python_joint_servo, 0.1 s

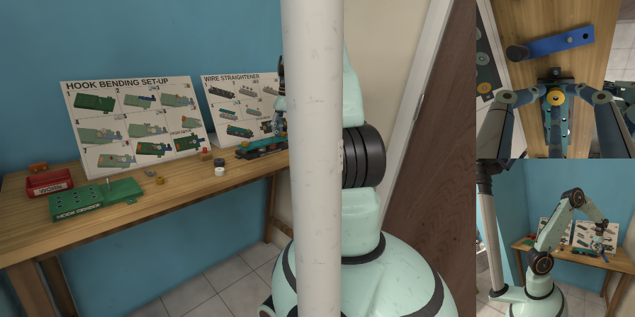R joints 51 26 93 9 55 168, 316 -410 61, 0 -2 -100, -71 70 -1, 36, tips 0 -26 146, 23 14 147, -22 13 147. Torso joints 200. Base. Camera -162 439 364, 59 -70 -41, -76 -65 2
arm.servo_j([0.898, 0.450, 1.616, 0.165, 0.952, 2.936])
arm.gripper.move(0.036)
arm.move_thumb(0.000, -0.026, 0.146)
arm.move_index(0.023, 0.014, 0.147)
arm.move_middle(-0.022, 0.013, 0.147)
torso.move(0.200)
base.move(0.000, 0.000, 0.000)

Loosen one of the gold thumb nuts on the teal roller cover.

arm.servo_j([0.898, 0.450, 1.617, 0.166, 0.951, 2.938])
arm.gripper.move(0.034)
arm.move_thumb(0.000, -0.024, 0.147)
arm.move_index(0.020, 0.012, 0.147)
arm.move_middle(-0.021, 0.011, 0.147)
